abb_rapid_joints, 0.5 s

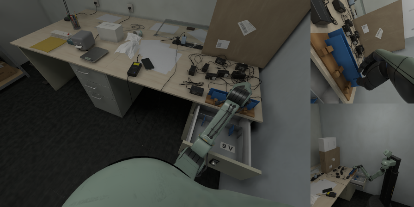R joints 61 30 97 -4 -67 -38, 410 -655 278, -16 -59 -79, 82 -53 22, 16, tips 19 38 148, 31 73 150, 8 74 150, -13 48 80. Torso joints 462. Base. Head -18 52. Camera 102 -24 858, 59 -19 -79, -31 -95 0
MoveAbsJ [61.2,30.2,97.0,-3.9,-67.2,-37.5], vmax, fine, tool0;
g_MoveTo 16.3;
Set_thumb [19.3,38.2,148.5];
Set_index [30.6,73.3,150.1];
Set_middle [8.2,73.9,149.6];
Set_ring [-13.4,48.4,79.9];
Set_torso [461.8];
Set_base [0.0,0.0,0.0];
Set_head [-18.0,51.8];

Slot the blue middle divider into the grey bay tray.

MoveAbsJ [60.3,32.7,92.0,-4.5,-64.4,-36.9], vmax, fine, tool0;
g_MoveTo 16.4;
Set_thumb [19.8,37.9,148.5];
Set_ring [-13.4,48.3,79.3];
Set_base [-0.2,0.0,0.0];
